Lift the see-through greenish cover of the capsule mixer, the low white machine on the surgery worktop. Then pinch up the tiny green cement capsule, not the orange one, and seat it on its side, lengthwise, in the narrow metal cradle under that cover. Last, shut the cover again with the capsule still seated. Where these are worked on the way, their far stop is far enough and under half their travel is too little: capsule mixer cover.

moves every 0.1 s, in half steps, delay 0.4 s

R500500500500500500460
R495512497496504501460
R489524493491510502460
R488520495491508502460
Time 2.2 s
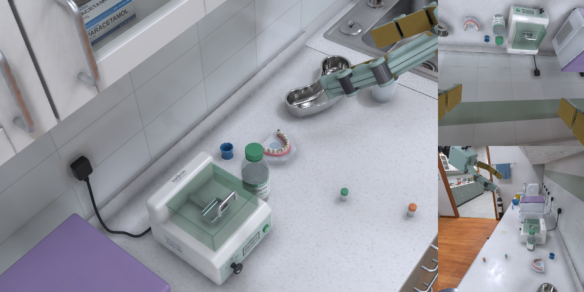C547 R539633415428560535445481419176e693509386

R496508498496504501460
R503500500500500500460
R500500500500500500460
R500500500500500500471
hold
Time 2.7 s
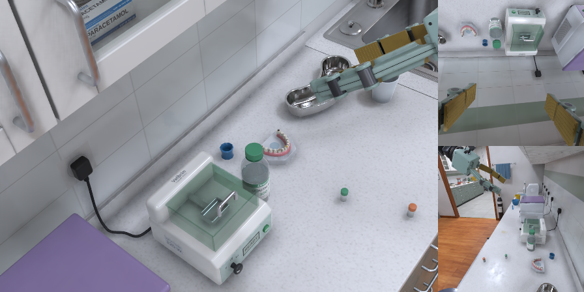C547 R537637414429561536441476423129e688509386

hold
R501500502497500500500
R503506503488502502500
R505514503478504502500
R508520504467506501500
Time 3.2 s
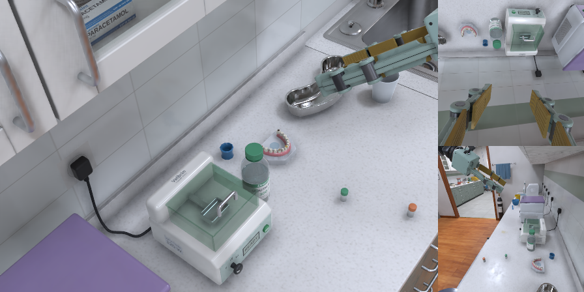C547 R538637414429561536441476423080e688509386

R511524507457508502500
R514526507452510501500
R514526504449510501500
R514526501449510501500
R514530501449512495500
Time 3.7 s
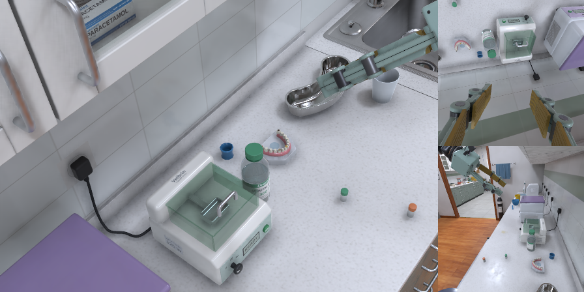C547 R539640415430566526438461432080e689509387

R514530501450512493500
R515534503448512491500
R508540506450514490500
R502548506453516487500
R492562509460518484500
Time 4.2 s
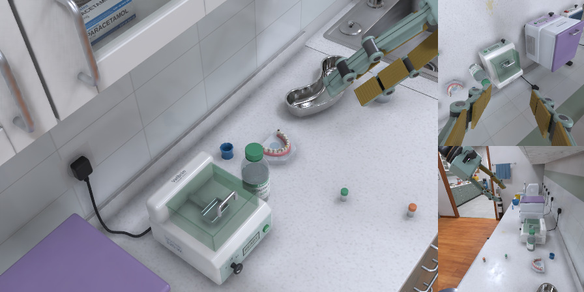C547 R543646415431572500432436464080e689509390

R485572510469518482500
R474582506482520481500
R470588504492522481500
R465592498505526481500
R456592497513530481500
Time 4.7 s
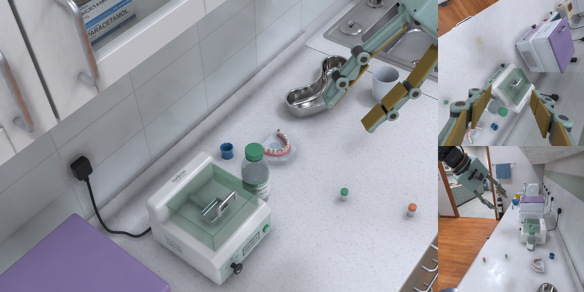C547 R543660417438575478422437505080e674512400

R453578490520532486500
R451564488526532491500
R463546487525528495500
R474522488518520500500
R480504491514512504500
